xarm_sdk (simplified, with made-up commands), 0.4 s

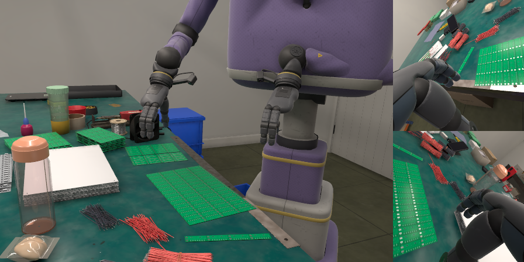R 318 -337 882, 0 0 -100, 100 0 0, 83, tips 17 -11 104, 26 92 107, 7 92 107. L 284 -34 902, 0 0 -100, -100 0 0, 83, tips 17 11 104, 26 -92 107, 7 -92 107. Camera 1093 103 1135, -89 -37 -28, -39 92 3
right.set_servo_cartesian([318.3, -337.2, 881.7, -179.9, -0.1, 90.1])
right.set_gripper_position(850)
right.move_thumb(16.7, -10.8, 104.2)
right.move_index(26.3, 91.8, 106.6)
right.move_middle(7.2, 91.8, 106.6)
left.set_servo_cartesian([284.1, -33.7, 901.9, 179.9, 0.1, -90.0])
left.set_gripper_position(850)
left.move_thumb(16.8, 10.8, 104.2)
left.move_index(26.3, -91.7, 106.6)
left.move_middle(7.2, -91.7, 106.6)

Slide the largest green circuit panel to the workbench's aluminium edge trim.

right.set_servo_cartesian([318.9, -338.0, 842.8, -179.9, 0.0, 90.1])
left.set_servo_cartesian([284.6, -34.5, 862.8, 179.9, 0.1, -90.0])
